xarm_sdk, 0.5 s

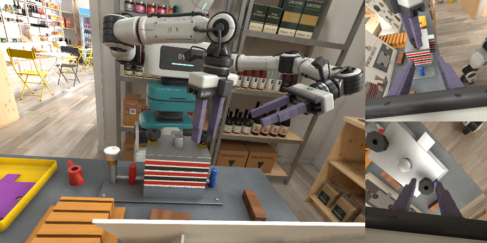R 551 -32 1044, 0 1 -100, -42 91 1, 48. L 541 140 1095, -15 -85 -50, -98 18 0, 56. Base. Camera 955 -232 1265, -87 29 -39, 26 96 12
right.set_servo_cartesian([550.6, -32.4, 1043.7, 179.7, 0.0, -155.0])
right.set_gripper_position(321)
left.set_servo_cartesian([541.4, 139.7, 1094.9, -179.5, -60.1, -100.7])
left.set_gripper_position(370)
base.move(0.0, 0.0, 0.0)

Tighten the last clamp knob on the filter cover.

right.set_servo_cartesian([550.6, -31.9, 1044.3, 180.0, 0.2, -92.1])
left.set_servo_cartesian([541.5, 139.6, 1094.9, -179.5, -60.1, -100.7])
